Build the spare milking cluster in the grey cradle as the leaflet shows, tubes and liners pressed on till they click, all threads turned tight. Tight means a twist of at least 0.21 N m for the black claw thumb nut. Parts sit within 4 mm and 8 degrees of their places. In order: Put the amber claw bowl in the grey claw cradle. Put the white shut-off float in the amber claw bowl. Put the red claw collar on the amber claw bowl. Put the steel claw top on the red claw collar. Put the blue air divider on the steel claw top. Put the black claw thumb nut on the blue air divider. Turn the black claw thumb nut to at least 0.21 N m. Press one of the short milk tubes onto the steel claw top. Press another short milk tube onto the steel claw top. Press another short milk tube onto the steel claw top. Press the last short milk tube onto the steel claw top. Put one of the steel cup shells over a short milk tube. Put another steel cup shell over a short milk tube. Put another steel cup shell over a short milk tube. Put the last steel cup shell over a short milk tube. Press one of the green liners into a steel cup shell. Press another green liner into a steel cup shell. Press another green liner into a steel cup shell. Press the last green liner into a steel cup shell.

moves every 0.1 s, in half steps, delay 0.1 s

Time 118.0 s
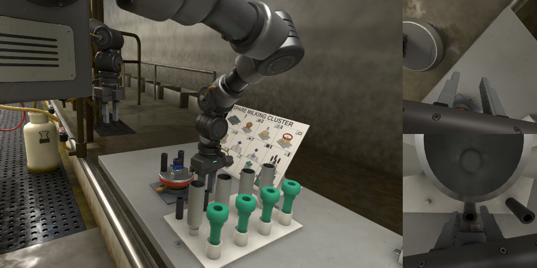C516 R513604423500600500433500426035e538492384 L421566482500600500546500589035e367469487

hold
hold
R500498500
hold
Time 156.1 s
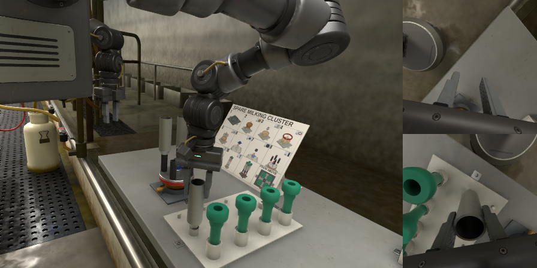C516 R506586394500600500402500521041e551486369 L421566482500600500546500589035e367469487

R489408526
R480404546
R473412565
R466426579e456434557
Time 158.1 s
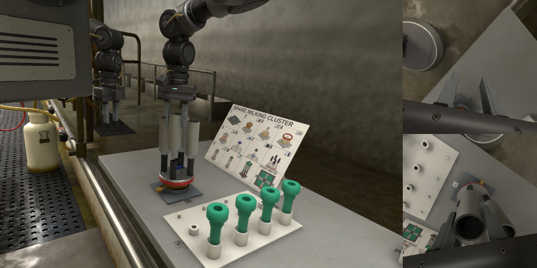C516 R486555442500600500402500521041e522461400 L420566482500600500546500589035e367469487

R501528497
R499528498
R500526500
R500516500
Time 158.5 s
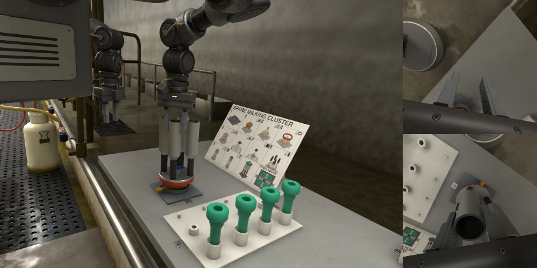C516 R486561442500600500402500521041e522466400 L421566482500600500546500589035e367469487

hold
hold
hold
R500504500500500500523
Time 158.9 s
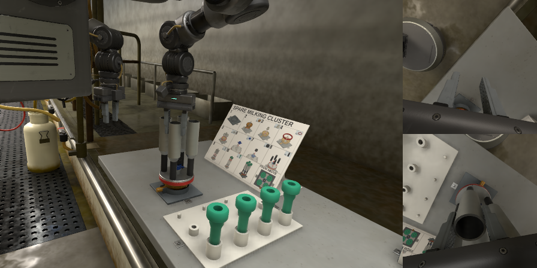C516 R486561442500600500402500521041e522467400 L420566482500600500546500589035e367469487

hold
R500502500
R499494498
R499474498
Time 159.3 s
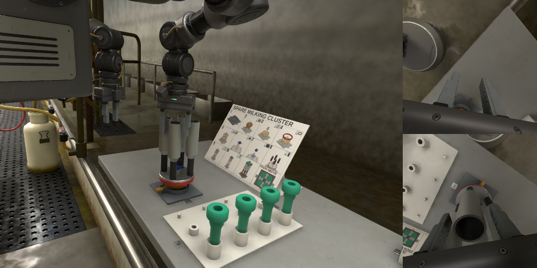C516 R486562442500600500402500521064e522467401 L421566482500600500546500589035e367469487

R501454497e501460494
R506424498e504438488
R517408494e507414478
R547422484e527424464
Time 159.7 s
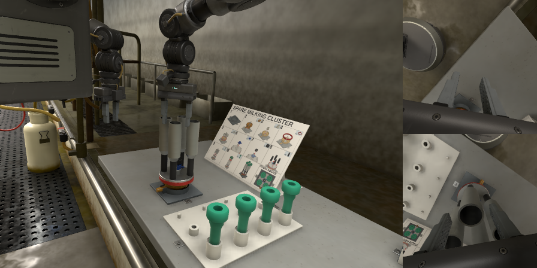C516 R487549442500600501402500521064e523456398 L421566482500600500546500589035e367469487

R578454473e550450449
R599496465
R606522465
R606540465
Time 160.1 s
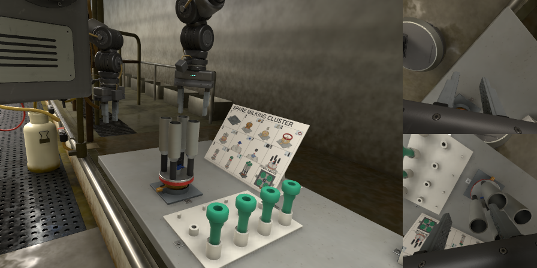C516 R501544437500600501402500521064e530450391 L420566482500600500546500589035e367469487

R601544468
R600546466500502500500
R600548466
R601548465
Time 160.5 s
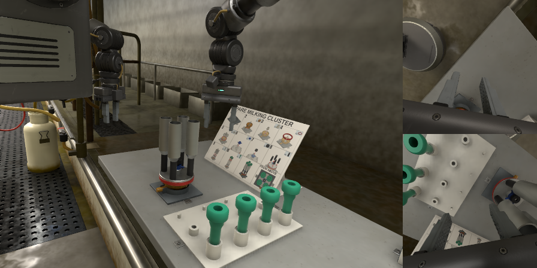C516 R521553430500600500402500521064e542455381 L420566482500600500546500589035e367469487

R601546465
R600546466
R600546466
R598546467
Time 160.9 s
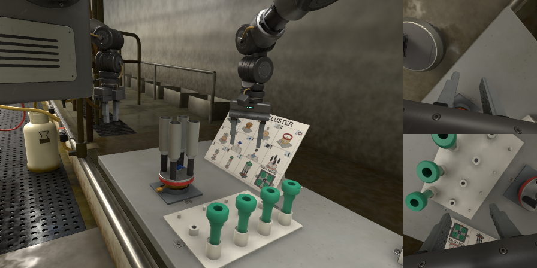C516 R541562423500600500402500522064e550462371 L421566482500600500546500589035e367469487

R600546466
R598546467
R598546467e517544475
R590550470e513558480
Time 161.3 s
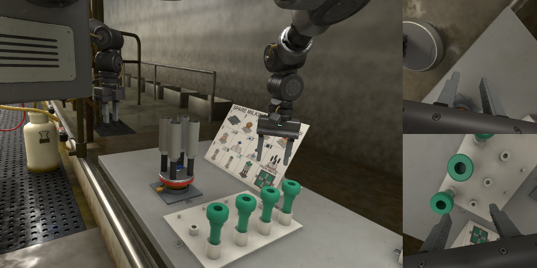C516 R564572416500600500402500522064e555470364 L421566482500600500546500589035e367469487

R575556473e506556491
R547560484
R520562494
R502560499
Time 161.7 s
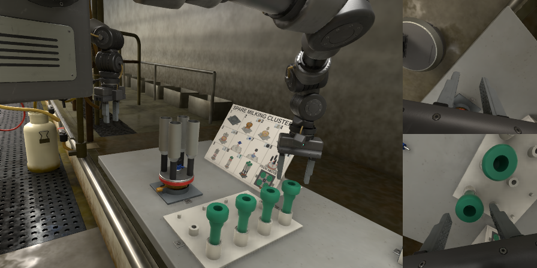C516 R574582412500600500402500522064e555479363 L421566482500600500546500589035e367469487

R497554499
R500534500
R500514500
hold
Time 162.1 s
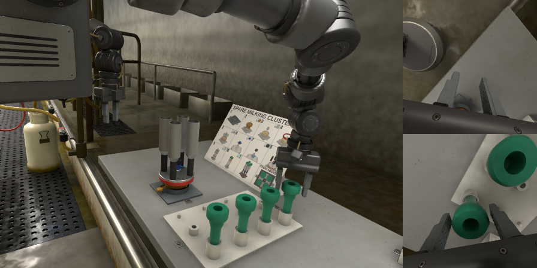C516 R574591412500600500402500522064e553486365 L421566482500600500546500589035e367469487

hold
hold
hold
R499500503500500500477
hold
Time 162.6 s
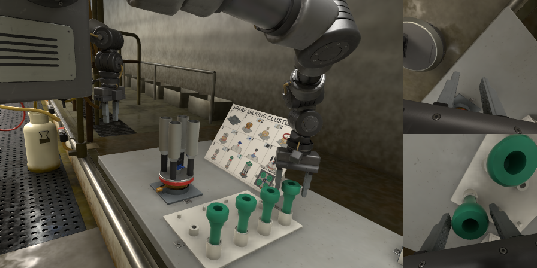C516 R574591412500600500402500522064e553486365 L421566482500600500546500589035e367469487

hold
hold
R500496500
R500490500
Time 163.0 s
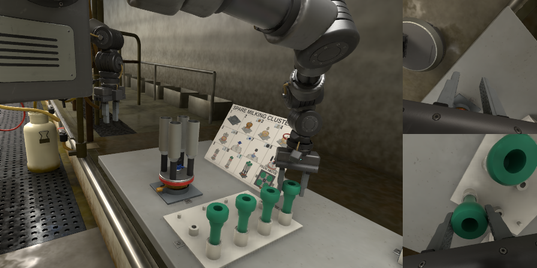C516 R574591412500600500402500522050e553486366 L421566482500600500546500589035e367469487

R500464500
R498436501
R494406506
R487390513
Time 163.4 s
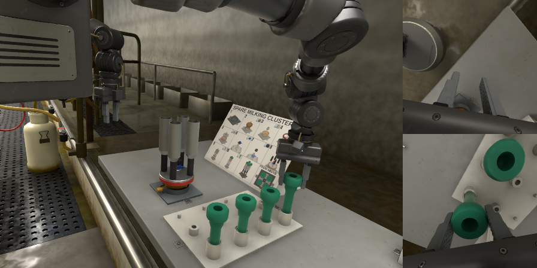C516 R574583413500600500402500522050e555482364 L421566482500600500546500589035e367469487

R470392531
R451404549
R437424565
R427436576
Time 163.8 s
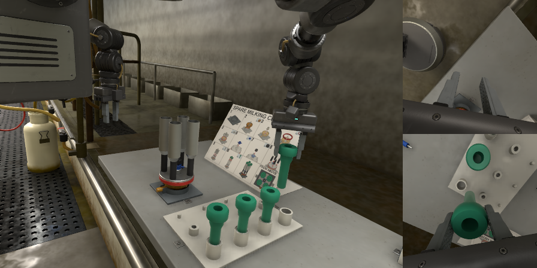C516 R567563419500600500402500522050e555469364 L421566482500600500546500589035e367469487

R422444579
R421446577
R422446574
R418444572
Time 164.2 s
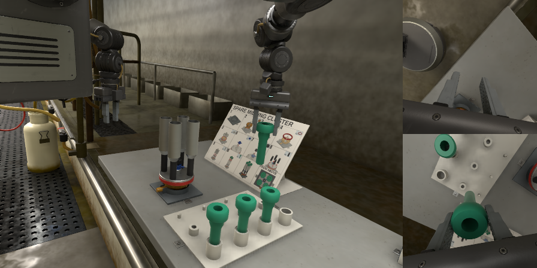C516 R553552435500600500402500522050e547463376 L421566482500600500546500589035e367469487

R414444565e441464560
R410444563e434452557
R407446555e434452550
R402444551e432458549
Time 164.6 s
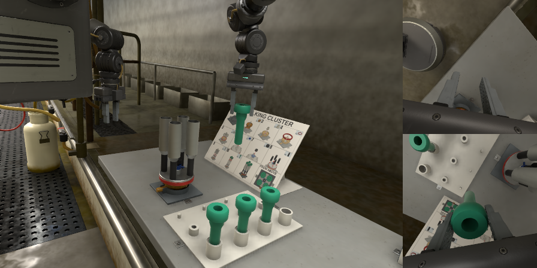C516 R536541448500600500402500522050e536456387 L421566482500600500546500589035e367469487

R401444545e432456542
R400444541e430456538
R400448536e429460534
R396448534e422458531
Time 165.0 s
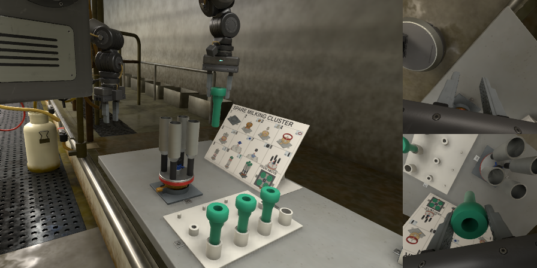C516 R516530457500600500402500522050e522447396 L421566482500600500546500589035e367469487

R395448532e418462532
R396454531
R416484526
R444516517
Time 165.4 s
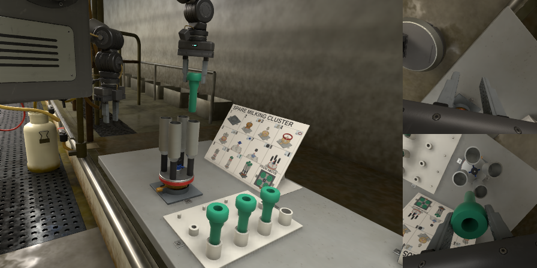C516 R495521464500600500402500522050e507440402 L420566482500600500546500589035e367469487

R475524509
hold
hold
hold
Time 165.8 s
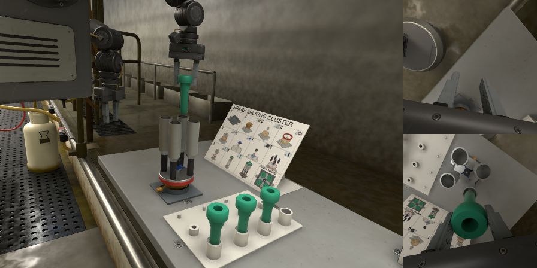C516 R491524466500600500402500522050e502442405 L421566482500600500546500589035e367469487

hold
hold
R498512501
R500526500
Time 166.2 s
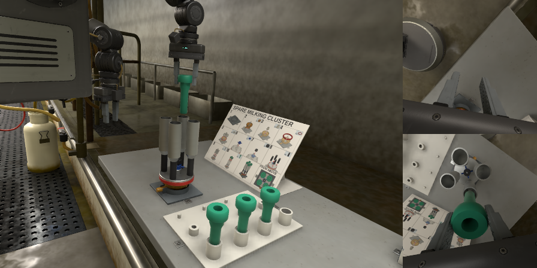C516 R490524466500600500402500522050e502442405 L420566482500600500546500589035e367469487

R500536500
R502540499
R500554500
R500566500
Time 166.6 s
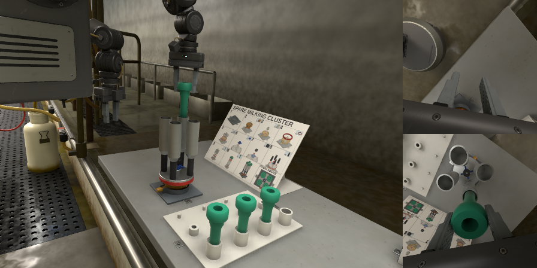C516 R490532466500600500402500522050e503446406 L421566482500600500546500589035e367469487

R500574500
R500574500
R500568500
R499558498
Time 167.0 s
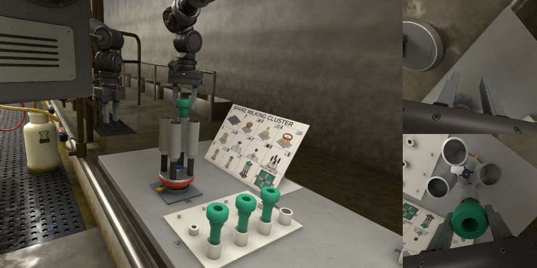C516 R490546466500600500402500522050e504455408 L421566482500600500546500589035e367469487

R499544498
R499536498
R500532500
R502532499
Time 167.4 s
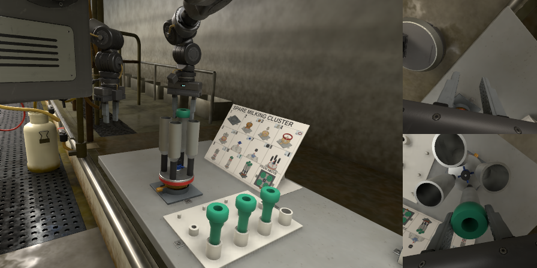C516 R490554466500600500402500522050e504462409 L420566482500600500546500589035e367469487

R502534499
R502532499
R502520499
R502506499498498501500
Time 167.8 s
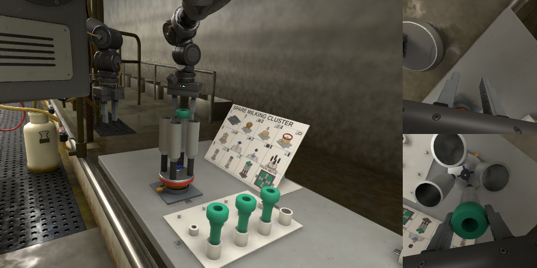C516 R490554466500600501402500522050e504462409 L420566482500600500546500589035e367469487

R502504499
hold
hold
hold
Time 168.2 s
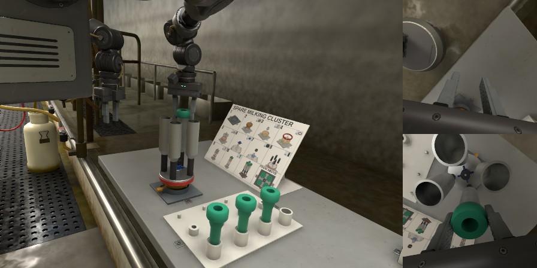C516 R490554466500600501402500521050e504462409 L421566482500600500546500589035e367469487

hold
R500502500498500501514
hold
R499500498
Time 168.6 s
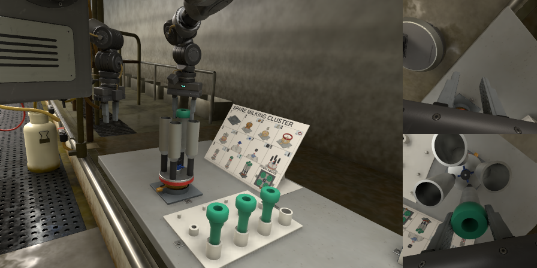C516 R490554466500600501402500521050e504462409 L421566482500600500546500589035e367469487

R501496497
R501476497
R502454496
R511432488
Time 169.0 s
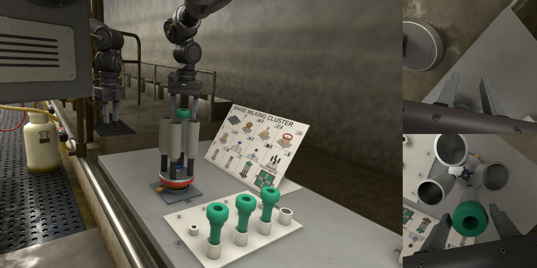C516 R490552466500600501402500521064e505461409 L421566482500600500546500589035e367469487

R526424474
R549446451
R569480429e585466447
R581508419
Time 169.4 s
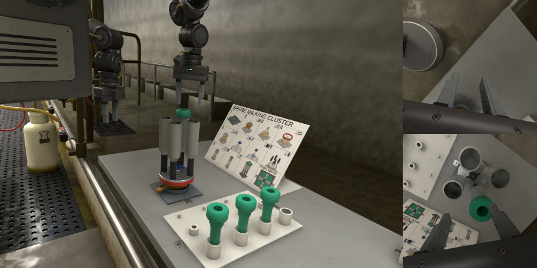C516 R497540459500600501402500521064e512451404 L420566482500600500546500589035e367469487

R583518418
R579524420
R578526421
R576532422
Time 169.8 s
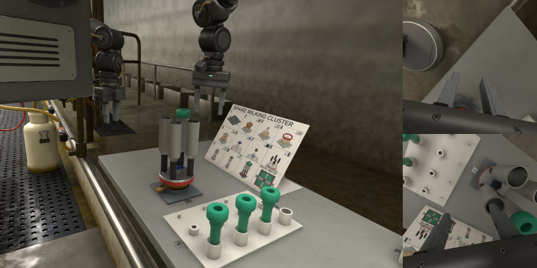C516 R513543443500600501402500521064e530449391 L421566482500600500546500589035e367469487

R576538422
R574542423
R574546426e551518439
R572548427e546520439
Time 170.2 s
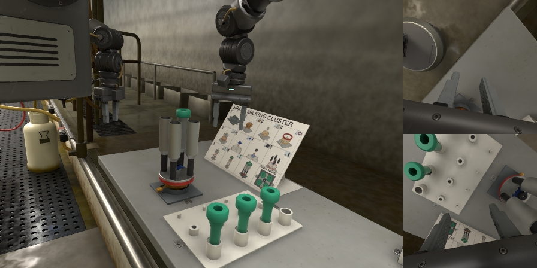C516 R528551428500600501402499521064e544453377 L421566482500600500546500589035e367469487

R570552428499500498500
R570556428
R570560428e544552431
R570560431e539556432
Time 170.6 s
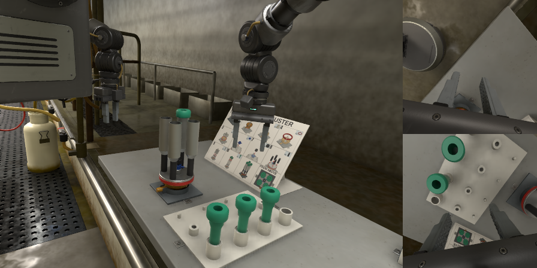C516 R542562414500600500402500521064e553458365 L420566482500600500546500589035e367469487

R566564433e532550436
R553570446e522556453
R538578459e516564466
R521576477
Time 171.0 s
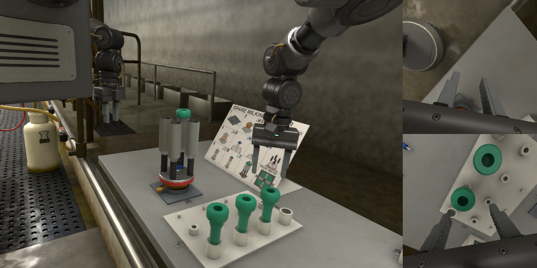C516 R554575402500600500402500521064e560469353 L421566482500600500546500589035e367469487

R508570490
R503558501500500500500
R500554500
R500534500
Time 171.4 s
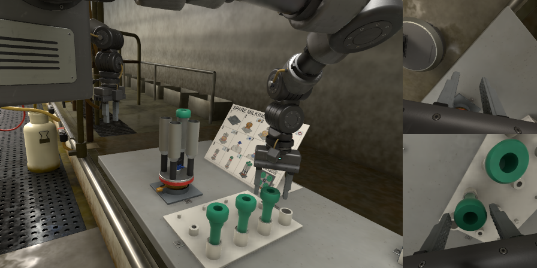C516 R556588400500600500402500521064e560479352 L421566482500600500546500589035e367469487

hold
R500500500
hold
hold
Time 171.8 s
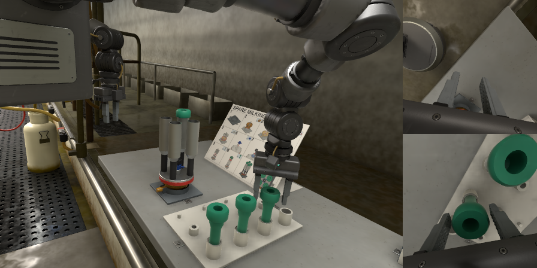C516 R556591399500600500402500521064e559482353 L421566482500600500546500589035e367469487

R498500501500500500477
hold
R498500501
hold
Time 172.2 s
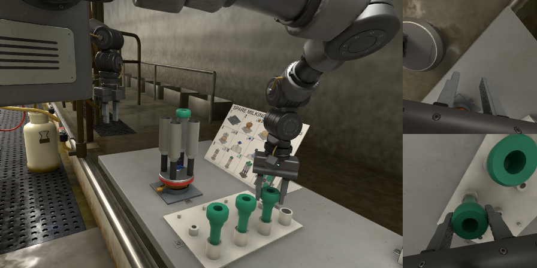C516 R555591400500600500402500521051e559482353 L421566482500600500546500589035e367469487

R498496501
R500490500
R500468500
R500442500
R495412503
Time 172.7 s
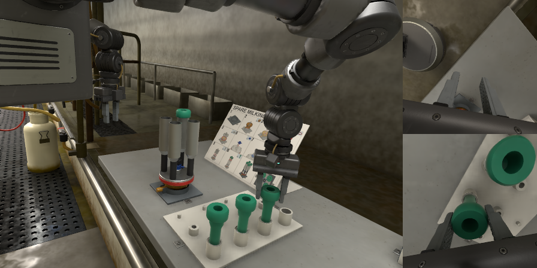C516 R555589400500600500402500521050e560481352 L421566482500600500546500589035e367469487

R490396507
R474396519
R457404530e490438521
R442410540
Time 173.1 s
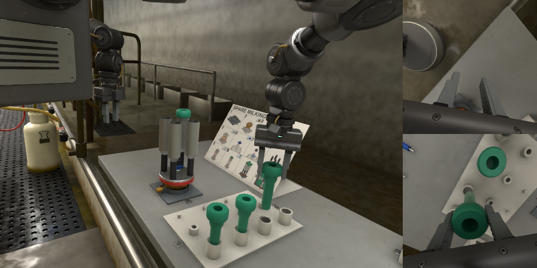C516 R553571401500600500402500521050e561470349 L421566482500600500546500589035e367469487

R436416544
R432422546
R432420549
R433420548
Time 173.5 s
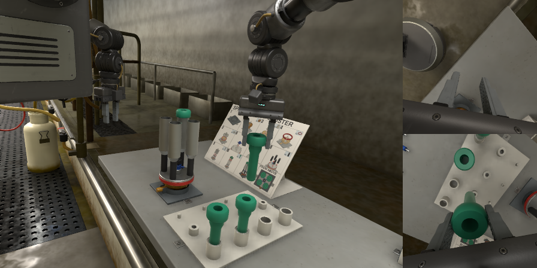C516 R541554410500600500402500521050e557459357 L421566482500600500546500589035e367469487

R431422547e459438550
R429428548e451430553
R426430551e447436554
R422434553e445450555
